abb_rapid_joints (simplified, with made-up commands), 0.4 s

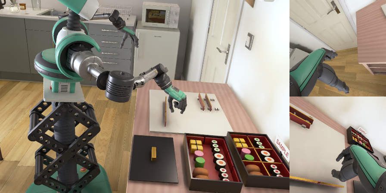R joints 86 74 -90 123 42 -81 90, 489 -317 73, 5 -3 -100, 82 -57 6, 17, tips 15 25 124, 15 69 126, 7 44 74, -10 40 66, -21 39 59. L joints 65 95 -42 132 75 -75 50, 423 338 211, 0 0 -100, -98 -18 0, 96, tips 15 12 123, 21 -106 124, 4 -106 125, -13 -107 122, -28 -104 102. Torso joints 253. Base. Camera -73 -1354 689, 32 85 -43, 95 -32 7
T_ROB_R: MoveAbsJ [86.3,73.7,-89.7,123.0,41.7,-81.4,90.1], v10, fine, tool0;
T_ROB_R: g_MoveTo 16.8;
T_ROB_R: Set_thumb [14.7,24.8,124.3];
T_ROB_R: Set_index [15.3,69.2,125.6];
T_ROB_R: Set_middle [6.6,43.9,74.2];
T_ROB_R: Set_ring [-9.7,40.1,65.8];
T_ROB_R: Set_little [-21.3,39.3,59.2];
T_ROB_L: MoveAbsJ [64.6,95.5,-42.3,132.0,74.5,-75.2,50.4], v10, fine, tool0;
T_ROB_L: g_MoveTo 96.0;
T_ROB_L: Set_thumb [15.1,12.0,123.1];
T_ROB_L: Set_index [21.1,-105.7,124.2];
T_ROB_L: Set_middle [4.0,-106.2,125.3];
T_ROB_L: Set_ring [-12.5,-106.9,121.5];
T_ROB_L: Set_little [-28.1,-104.4,102.2];
Set_torso [252.6];
Set_base [0.0,0.0,0.0];

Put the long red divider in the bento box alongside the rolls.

T_ROB_R: MoveAbsJ [86.1,64.3,-91.2,127.7,39.0,-87.2,95.6], v300, fine, tool0;
T_ROB_R: g_MoveTo 16.5;
T_ROB_R: Set_thumb [14.9,24.6,124.3];
T_ROB_R: Set_index [15.2,69.0,125.6];
T_ROB_R: Set_middle [6.5,44.1,74.3];
T_ROB_R: Set_ring [-9.7,40.0,65.8];
T_ROB_R: Set_little [-20.6,39.3,58.8];
T_ROB_L: MoveAbsJ [64.5,95.5,-42.4,132.1,74.4,-75.1,50.5], v10, fine, tool0;
Set_torso [253.5];
Set_base [-0.1,-0.1,0.0];
